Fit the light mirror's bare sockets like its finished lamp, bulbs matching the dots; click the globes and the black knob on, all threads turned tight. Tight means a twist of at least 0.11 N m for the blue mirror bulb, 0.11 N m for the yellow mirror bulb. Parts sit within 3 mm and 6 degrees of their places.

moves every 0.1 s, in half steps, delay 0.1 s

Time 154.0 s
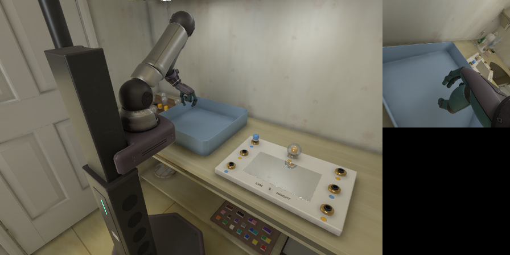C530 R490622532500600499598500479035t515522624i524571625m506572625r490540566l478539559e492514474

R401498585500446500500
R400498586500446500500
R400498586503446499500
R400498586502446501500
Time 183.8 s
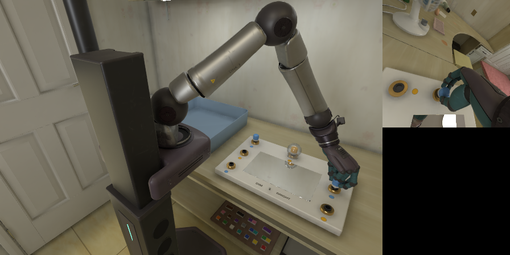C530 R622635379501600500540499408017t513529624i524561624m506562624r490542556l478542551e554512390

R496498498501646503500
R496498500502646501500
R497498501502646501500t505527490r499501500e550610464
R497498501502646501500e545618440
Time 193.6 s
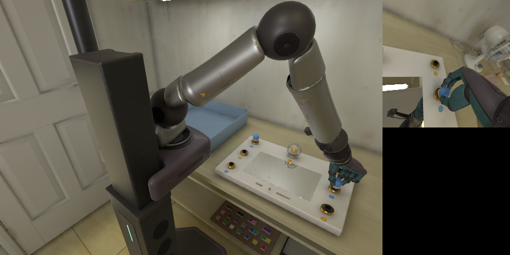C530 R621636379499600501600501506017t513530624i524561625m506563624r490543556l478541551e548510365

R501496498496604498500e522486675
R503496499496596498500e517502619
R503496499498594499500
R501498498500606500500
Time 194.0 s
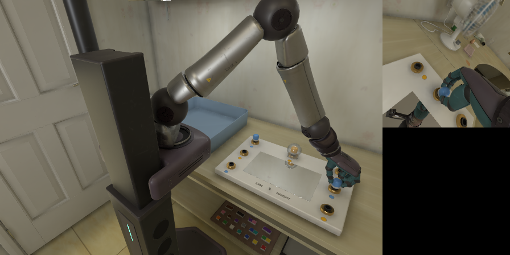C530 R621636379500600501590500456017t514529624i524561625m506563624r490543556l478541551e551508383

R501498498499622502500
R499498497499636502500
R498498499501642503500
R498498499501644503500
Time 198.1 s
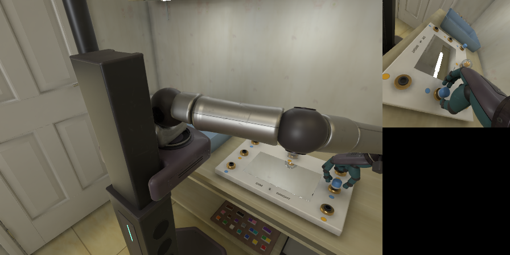C530 R621636379501600500428500569036t513521624i524572625m506573625r490541560l478540555e560561347

R498496504499372502500r500500504l500500503
R497496501499370502500t501501500r500500502l500500502
R499496502499368502500r500500502
R499496502498368499500r500500502l501500501
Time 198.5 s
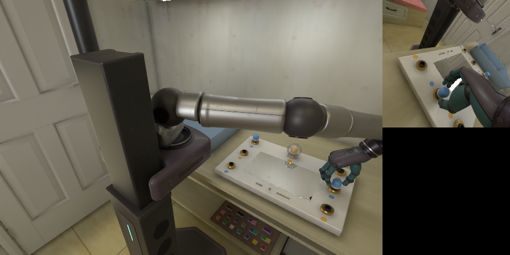C530 R621636379501600501401500515035t514522624i524572625m506572625r490541564l478539558e565562360

R499496502498368499500r500500502l501500501
R498496499497370501500
R498496499497370501500r500499501
R497494501499376502500
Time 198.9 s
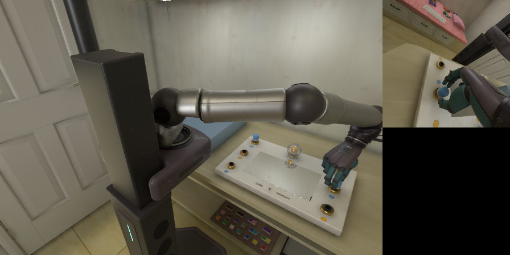C530 R621636379501600500416501446035t515522624i524572625m506572625r490541566l479539559e567555365

R496474500499410502500
R491452504500446500500
R476436523500466500500
R455432548500468500500
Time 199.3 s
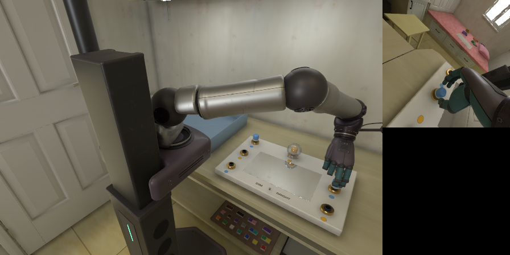C530 R620630380500600500452500412035t515522624i524572625m506572625r490540566l479539559e563543362

R434444571500462500500e479436493
R419460585500456500500e482444499
R409476594500450500500e484452507
R406484599500448500500e489458519
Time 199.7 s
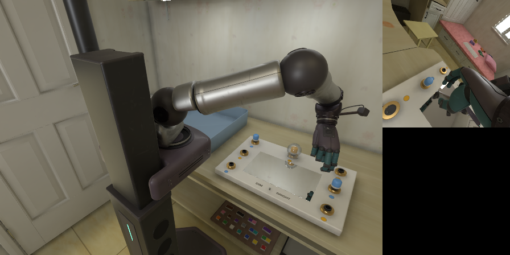C530 R611623390500600500470500405035t515522624i524572625m506572625r490540566l479539559e561535361

R404490600500448500500e493464526
R404494600500448500500e498472533
R405496598500448500500e501478539
R405498601500448500500e504482546
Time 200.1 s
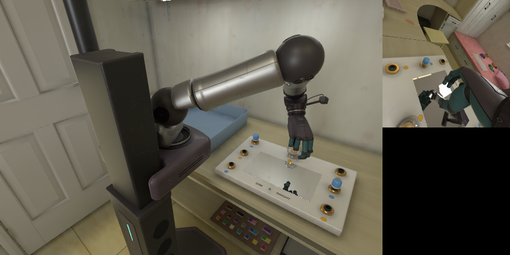C530 R596622407500600500499500400035t515522624i524572625m506572625r490540566l479539559e560529365

R406498599500448500500e506486551
R405500598500448500500e508490559
R405498598500448500500e508494564
R405498598500448500500
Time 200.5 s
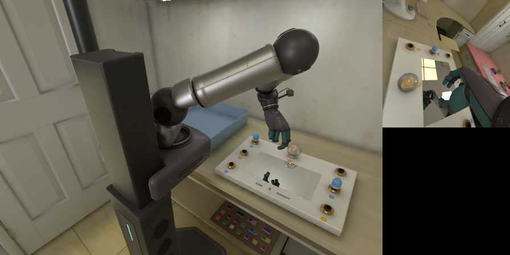C530 R580622425501600500531500405035t515522624i524572625m506572625r490540566l479539559e561526375

R405498601500446500500
R405498601501446503500
R406500599501448503500e505506587
R406500599502448501500e503510591
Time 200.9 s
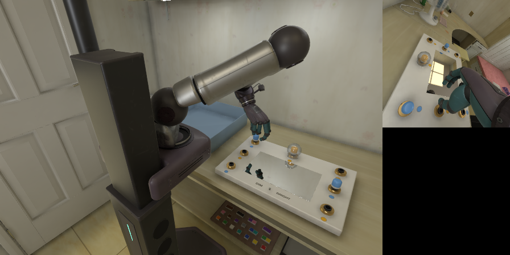C530 R567622439500600500554500416035t515522624i524572625m506572625r490540566l479539559e561525385

R405500598500448500500e500514596
R405498598500448500500e493512599
R405498598500448500500e488512601
R406498599500446500500e481512601
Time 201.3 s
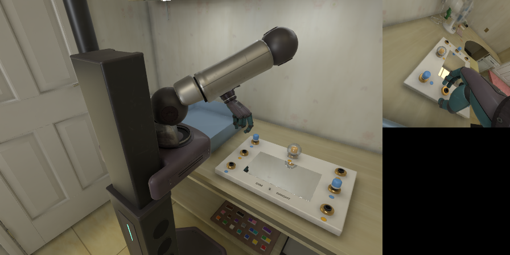C530 R552622455500600500576500435035t515522624i524572625m506572625r490540566l479539559e562527400

R406500599500446500500e476514601
R406500599502446501500e470514600
R406500599502448501500e467514596
R406498599502448501500e465516593
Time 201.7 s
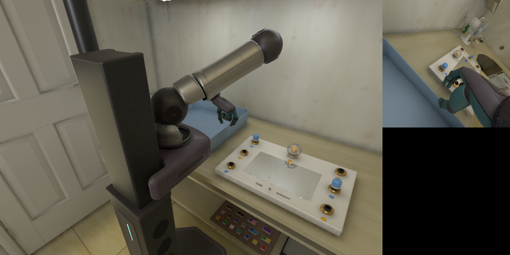C530 R538622471500600500592500460035t515522624i524572625m506572625r490540566l479539559e558529416

R406498599500448500500
R406498596500448500500
R407498597500448500500
R407500597502448501500e450516578
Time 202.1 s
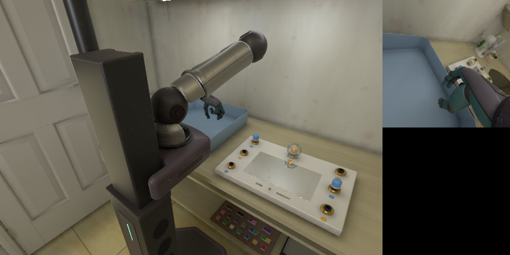C530 R523622487500600499599500488035t515522624i524572625m506572625r490540566l479539559e552531431

R407500597502446501500e451518571
R407500597502446501500e449518568
R407498597502448501500e446516564
R407498597502448501500e447516560
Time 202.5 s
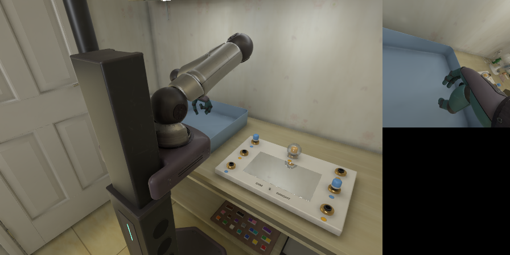C530 R508622504500600499599500517035t515522624i524572625m506572625r490540566l479539559e544534444

R407498597502448501500e446518557
R407498597502446501500e445520554
R407498597503446499500e444520551
R409498598503446499500e443522549
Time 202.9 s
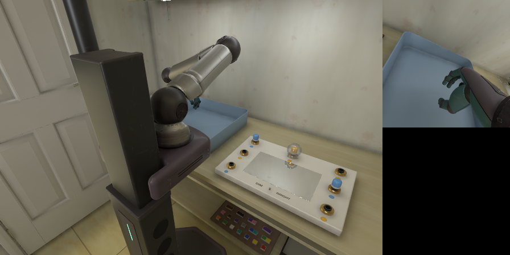C530 R493622520500600499589500545035t515522624i524572625m506572625r490540566l479539559e535536453

R407498597503448499500e443524546
R408498596500448500500e442526543
R409498598502448501500e443530542
R409498598502448501500
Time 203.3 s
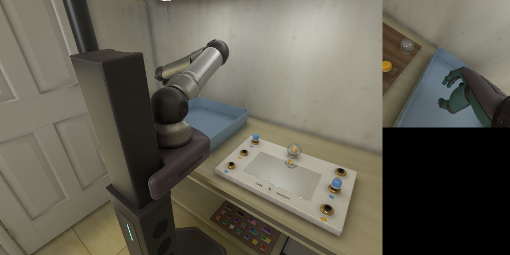C530 R477622538500600499570500571035t515522624i524572625m506572625r490540566l479539559e523541463

R409498598502448501500
R409496598502446501500
R410498597502446501500
R410500597502448501500
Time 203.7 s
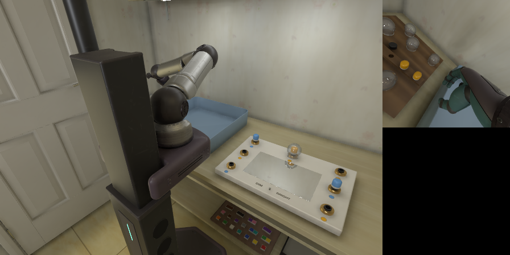C530 R464622552500600499550501587035t515522624i524572625m506572625r490540566l479539559e516545467

R410506597502448501500
R410512597502448501500
R414526594502448501500
R420542586502450501500
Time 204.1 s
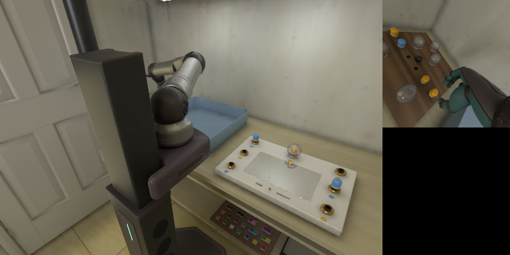C530 R448624570500600499519501598035t515522624i524572625m506572625r490540566l479539559e499554474

R442554564504460502500
R464558540504472502500
R485542519
R496524507502492501500
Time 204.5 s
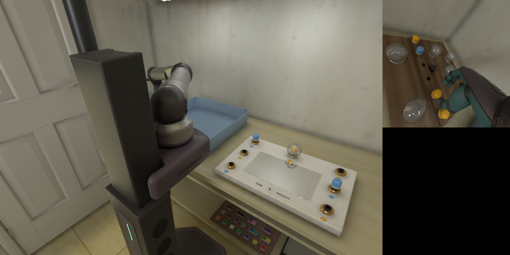C530 R440632578500600499501501600035t515522624i524572625m506572625r490540566l479539559e489563476

hold
hold
hold
hold
hold
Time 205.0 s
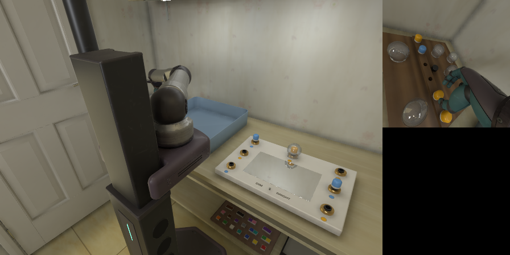C530 R440634579500600500499500600035t515522624i524572625m506572625r490540566l479539559e487566476

hold
R500496496
R503496495
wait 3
R498516495
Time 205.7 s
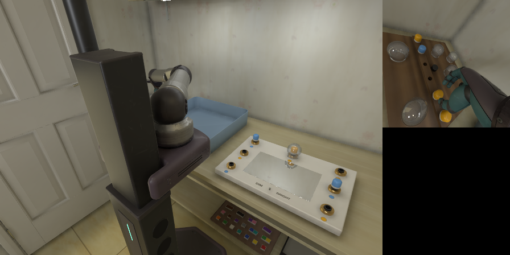C530 R440634579500600500499500600035t515522624i524572625m506572625r490540566l479539559e488565476

R498534495
R498544495
R498538495
R500526496
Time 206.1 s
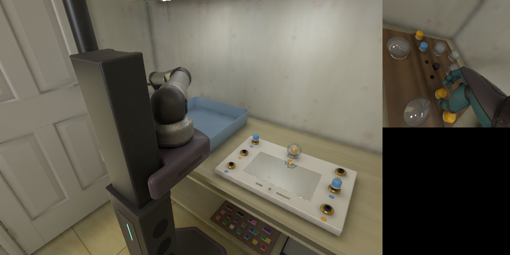C530 R440639579500600500499500600035t515522624i524572625m506572625r490540566l479539559e487568476

hold
hold
hold
hold
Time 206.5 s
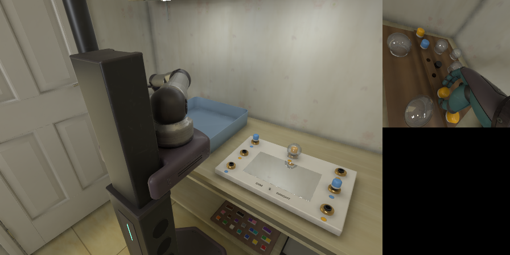C530 R440642579500600500499500600035t515522624i524572625m506572625r490540566l479539559e486570476

Rt500504500i500496500m500495500
hold
Ri500496500m500495500
Rt500503500i500496500m500495500
Rt500503500i500496500m500495500
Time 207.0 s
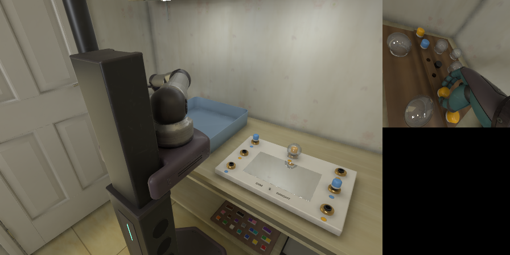C530 R440642579500600500499500600026t515526624i524568625m506567625r490540566l479539559e486570476

Rt500503500i500496500m500495500
Rt500499500i500495500m501500500
Ri500495500
Rt500501500i500500499m500499500
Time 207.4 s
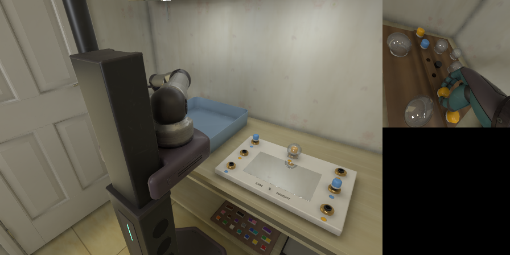C530 R440642579500600500499500600022t515526624i524563626m506564626r490540566l479539559e486570476

Rt501511498i499498499m499495498r500500499l500500499
Rt502517496i499495498m499492497r500500497l500500497
Rt501513497l501500497
Rt501514496i499493498m500492497r500500497
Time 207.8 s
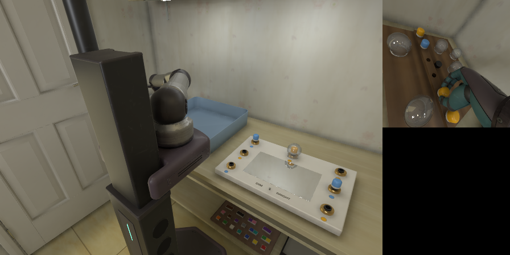C530 R440642579500600500499500600019t515529624i524563625m506563625r490540564l478539557e486570476

Rr500500497l501501498
Rt501515496i499492498m500492497l500500498e487484502
Rr500500497l500500498e482474504
Rt501516496m500491497l500500498e479462500
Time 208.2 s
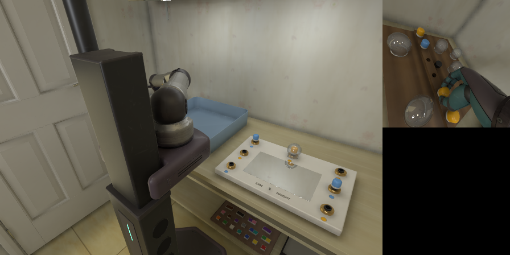C530 R440642578500600500499500600018t515529624i524562625m506562625r490540561l479540555e486569476

Rt501516495r500501497l500501498e476466503
Rt501517495l500501498
Ri498492497r500501498l500501498
Rt501518494i498491497r500501498
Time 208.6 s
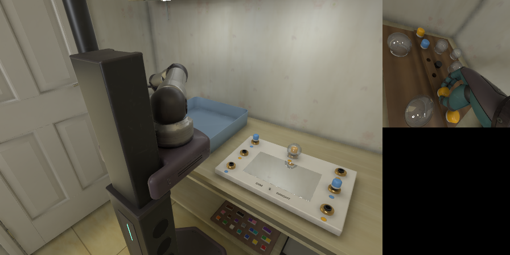C530 R440642578500600500499500600018t515529624i524562625m506562625r490541558l478541552e483563476

R499496497m499490496l500501499
R499488497t501519494r500501499
R500478496r500502499
R502464496
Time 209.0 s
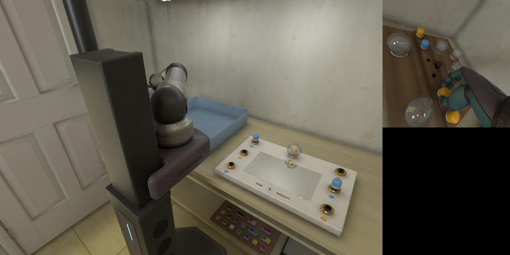C530 R440641579500600500499500600018t515529624i524562625m506562625r490542556l478542551e483563476

R502452496e484446496
R506434489e497428494
R515410476501498498500e521404487
R534398455500496500500e557390479
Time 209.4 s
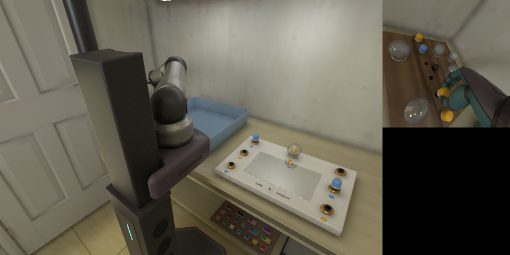C530 R440631577500600500499500600018t515529624i524562625m505562625r490543556l478542551e484552475

R556402428500494500500
R571420404500492500500t501520494i499490497
R581442387500492500500
R587464376500492500500
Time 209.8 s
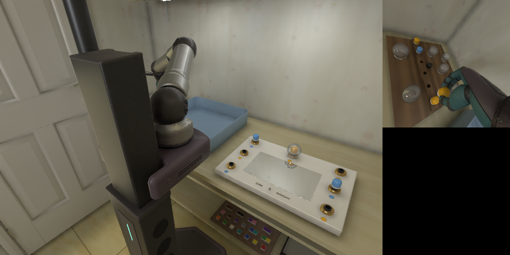C530 R450618565500600501495499600018t515529624i524562625m505562625r490543556l478542551e498531468

R591480372498490499500
R593492369498490499500m500489495
R593498369497490501500e565416419
R593500369497492501500e555420416
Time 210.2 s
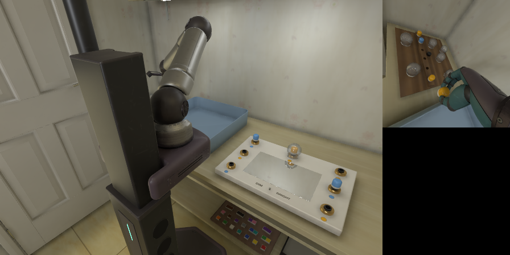C530 R463615548501600501491499600018t515529624i524561625m506562625r490543556l478542551e509519459

R593500369497492501500
R592500370500492500500
R592500370500492500500
R590500369499492502500
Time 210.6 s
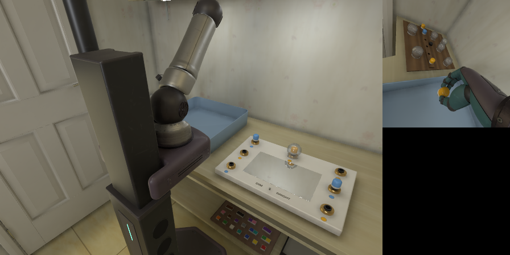C530 R478615528500600501486499599018t515529624i524561625m506562625r490543556l478542551e516506445

R593500369497492501500
R592502370497490501500
R590502369498490499500
R590502369498490499500
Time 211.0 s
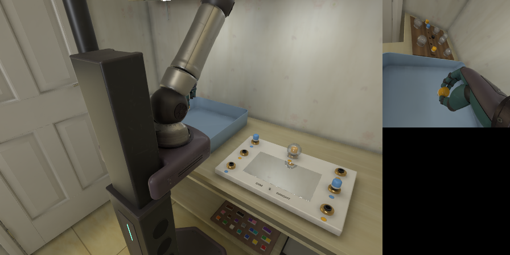C530 R494615505500600501481499598018t515529624i524561625m506562625r490543556l478542551e526497426

R590502369500492500500
R592500370499492502500
R591500372500492500500
R591500372498492499500e500476388
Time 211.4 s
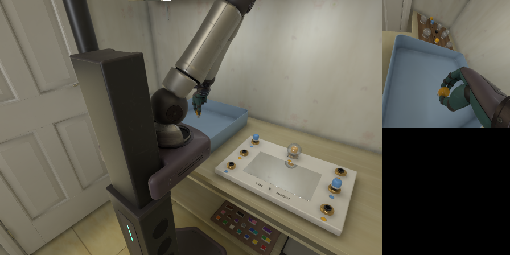C530 R507615488500600501477499597018t515529624i524561625m506562625r490543556l478542551e534496411

R591500372498492499500e485474398
R591500372498492499500e472472409
R591500372499492502500e469474419
R591500372499492502500e468478430
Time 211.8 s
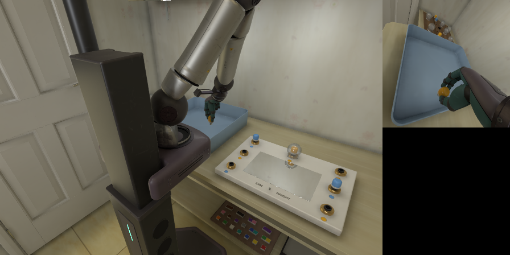C530 R522615468501600500473500596018t515529624i524561625m506562625r490543556l478542551e533492393

R591500372500492500500e470484438
R591500372500492500500
R591500372498492499500
R591498372498492499500
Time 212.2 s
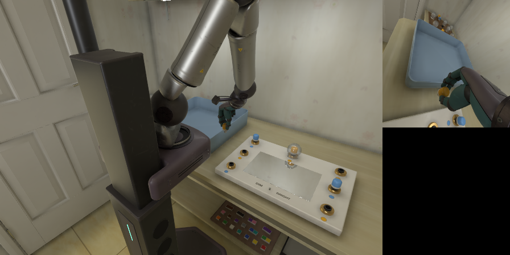C530 R537616448500600501468499595018t515529624i524561625m506562625r490543556l478542551e529489382

R591500372497490501500
R591500372497492501500
R591500372497492501500
R590500374500492500500
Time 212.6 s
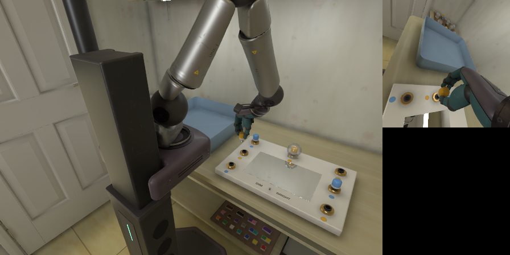C530 R552616427500600500464500593018t515529624i524561625m506562625r490543556l478542551e528490374

R590500374500492500500
R590500374500492500500
R591500372498492499500
R591500372498492499500
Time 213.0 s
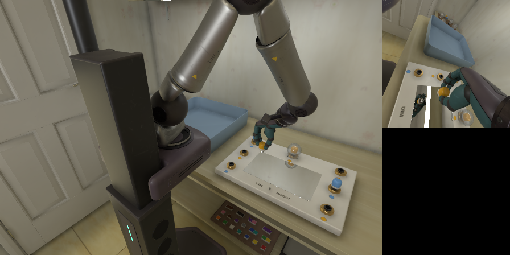C530 R566616408500600501460499592018t515529624i524561625m506562625r490543556l478542551e531493367

R590500374498490499500
R590500374497490501500
R590502374497492501500t501520493i497490496
R589506376498492499500
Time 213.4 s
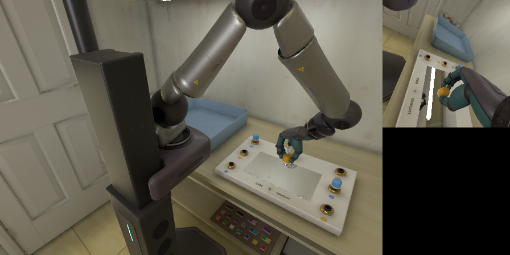C530 R581616387500600501455500589018t515529624i524561625m506562625r490543556l478542551e536500360

R589514376500492500500
R586528381500492500500
R580548389498492499500
R564564410498492499500
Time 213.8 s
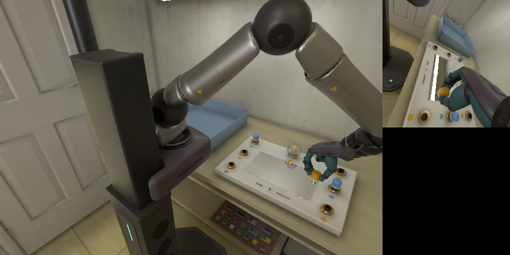C530 R596618368500600501451499587018t515529624i523562625m506562625r490543556l478542551e543511353

R542570441
R520562468
R508540486
hold
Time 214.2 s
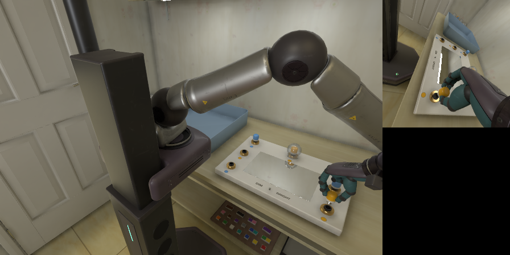C530 R603629358500600501449499586018t515529624i523562625m506562625r490543556l478542551e550525349

hold
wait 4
R496498503
R495498504
hold
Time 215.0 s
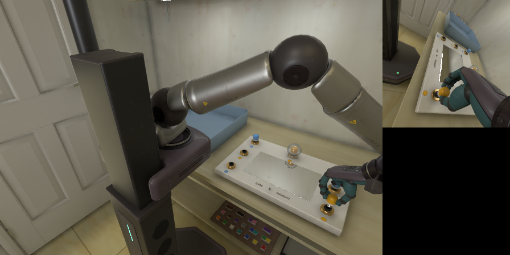C530 R603631358500600500449500586018t515529624i523562625m506562625r490543556l478542551e551526349

hold
hold
R499500502
R501502503
R501508503
